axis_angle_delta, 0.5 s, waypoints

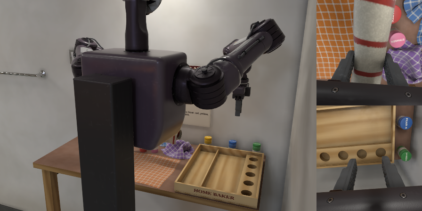R 585 -165 262, 0 -1 -100, 98 18 0, 40. L 449 225 161, 0 0 -100, 100 -1 0, 46. Base. Camera -709 -536 672, 82 50 -28, 52 -85 0

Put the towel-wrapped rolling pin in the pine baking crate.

right position: 0.0 -0.4 0.0; rotation: 0.98 -0.07 -0.18 0.2
left position: 0.0 -0.6 0.2; rotation: 0.61 0.05 -0.79 0.4; gripper: 3.8
base: 0.0 -0.1 -0.1
